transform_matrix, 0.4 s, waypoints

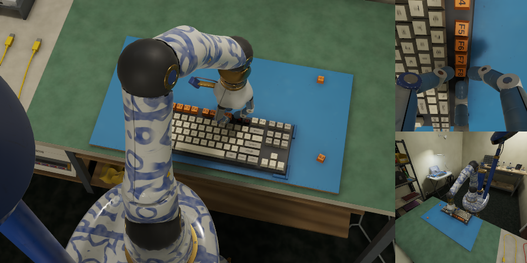R 419 -85 914, 0 0 -100, 88 -48 0, 17, tips 0 -19 146, 16 10 147, -10 7 146. Base. Camera -254 -189 2132, 44 13 -89, 22 -97 -3
matrix: 0.481 0.877 0.000 0.419 0.877 -0.481 0.003 -0.085 0.003 -0.001 -1.000 0.914; gripper: 0.017; thumb: 0.000 -0.019 0.146; index: 0.016 0.010 0.147; middle: -0.010 0.007 0.146
base: 0.000 0.000 0.000

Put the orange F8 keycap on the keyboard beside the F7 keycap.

matrix: 0.481 0.877 0.000 0.419 0.877 -0.481 0.003 -0.085 0.003 -0.002 -1.000 0.921; gripper: 0.020; thumb: 0.000 -0.024 0.147; index: 0.016 0.010 0.146
